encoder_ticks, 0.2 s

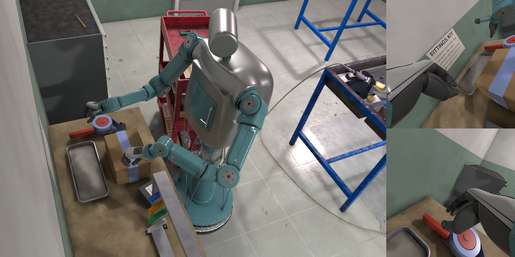R joints 31 10 -15 73 -30 -79 103, 586 -351 159, 42 -5 -90, 10 -99 10, 24, tips 15 28 124, 21 67 125, 4 67 125. L joints 50 36 -55 104 43 -58 27, 520 90 275, 10 -17 -98, -84 51 -17, 4, tips 15 -37 124, 22 -56 125, 4 -56 125. Torso joints 421. Base. Camera 854 954 1526, -40 -55 -73, -86 49 11
2399,2161,1882,2873,1712,1147,3224,24,15,28,124,21,67,125,4,67,125,2621,2454,1420,3236,2538,1384,2359,4,15,-37,124,22,-56,125,4,-56,125,421,0,0,2048

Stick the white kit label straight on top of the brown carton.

2382,2171,1835,2948,1705,1099,3138,5,16,38,121,21,60,123,4,64,123,2621,2454,1420,3237,2538,1383,2360,4,15,-37,124,22,-56,126,4,-56,125,421,0,0,2048
